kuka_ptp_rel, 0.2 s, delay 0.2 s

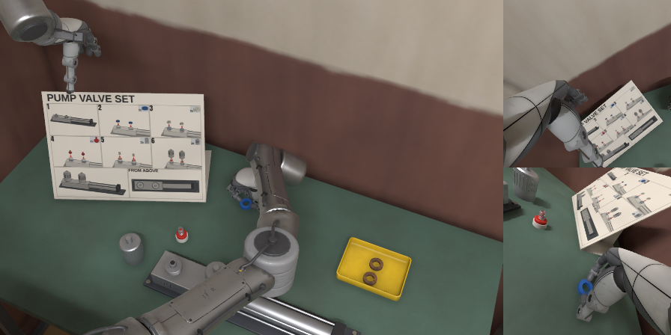R joints 60 53 -65 57 118 -57 -65, 740 -373 9, 1 1 -100, 41 91 2, 16, tips 16 28 122, 18 72 124, 7 48 71, -11 45 63. L joints 112 33 -68 62 -102 88 -127, 695 -44 480, 0 0 -100, -100 0 0, 104, tips 9 10 133, 25 -112 135, 6 -113 135, -11 -113 131. Torso joints 730. Camera -149 -529 1227, 64 10 -76, 15 -99 -1

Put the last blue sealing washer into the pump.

R: PTP_REL {A1 0.41, A2 2.95, A3 -0.40, A4 5.62, A5 -0.58, A6 0.91, A7 3.59}
R: GRIP(1.2)
L: PTP_REL {A1 0.02, A2 0.01, A3 0.01, A4 0.05, A5 0.00, A6 0.03, A7 0.04}
